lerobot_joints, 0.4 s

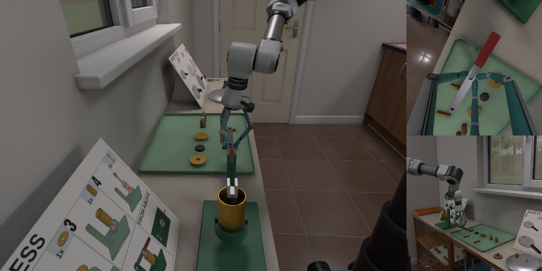R joints 73 61 -112 120 54 -62 76, 468 -269 77, 12 0 -99, 99 -8 12, 15, tips 0 -22 199, 8 6 196, -7 6 196. Torso joints 514. Base. Camera 535 448 525, 2 -87 -50, -100 0 -4
{"j1.pos": 73.3, "j2.pos": 60.7, "j3.pos": -112.0, "j4.pos": 120.4, "j5.pos": 54.5, "j6.pos": -61.5, "j7.pos": 75.7, "grip.pos": 9, "thumb_x.pos": 0.0, "thumb_y.pos": -22.4, "thumb_z.pos": 198.9, "index_x.pos": 7.8, "index_y.pos": 6.0, "index_z.pos": 196.4, "middle_x.pos": -7.1, "middle_y.pos": 6.1, "middle_z.pos": 196.3, "t1.pos": 513.9, "forward.pos": 0.0, "left.pos": 0.0, "turn_left.pos": 0.0}

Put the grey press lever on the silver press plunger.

{"j1.pos": 59.7, "j2.pos": 63.1, "j3.pos": -115.1, "j4.pos": 136.9, "j5.pos": 6.2, "j6.pos": -72.6, "j7.pos": 103.2, "grip.pos": 0, "thumb_x.pos": 0.0, "thumb_y.pos": 1.4, "thumb_z.pos": 191.0, "index_x.pos": 7.4, "index_y.pos": -9.3, "index_z.pos": 193.2, "middle_x.pos": -8.1, "middle_y.pos": -9.0, "middle_z.pos": 193.3, "t1.pos": 513.9, "forward.pos": 0.0, "left.pos": 0.1, "turn_left.pos": 0.0}
